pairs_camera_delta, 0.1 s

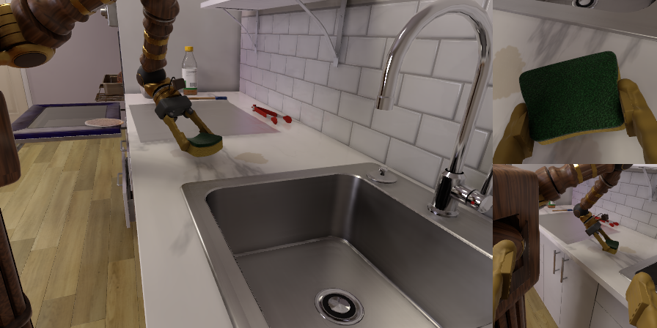R -434 -103 247, 25 -28 92, 94 29 -17, 100. L -123 -61 808, 59 79 -16, -58 27 -76, 73. Camera 1210, 4 -93 -37

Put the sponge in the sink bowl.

R: position x=+0 y=+0 z=+0 rotation rx=+0.0 ry=+0.0 rz=+0.0 | L: position x=+42 y=+10 z=-36 rotation rx=+0.2 ry=-4.7 rz=-1.8 grip=-1
